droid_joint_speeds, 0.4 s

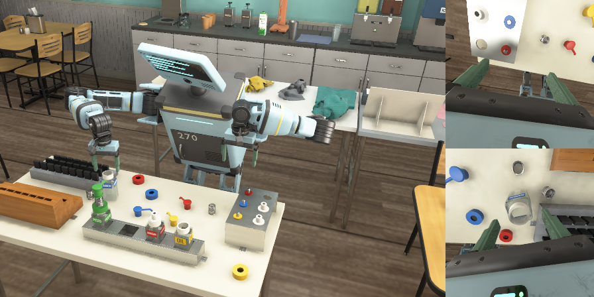R joints 132 64 -100 123 99 -90 43, 413 -291 154, 1 0 -100, 27 -96 0, 80. L joints 138 62 -82 134 -62 102 -104, 323 249 252, 0 0 -100, -1 -100 0, 110. Torso joints 425. Base. Camera 1616 575 1049, -83 -25 -49, -30 95 3

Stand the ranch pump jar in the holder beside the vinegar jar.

[-0.14, -0.01, -0.14, 0.02, -0.18, 0.18, 0.02, 0.27, -0.02, 0.00, -0.02, 0.01, -0.02, -0.01, 0.00, 0.00, 0.006, 0.000, 0.000, 0.000]
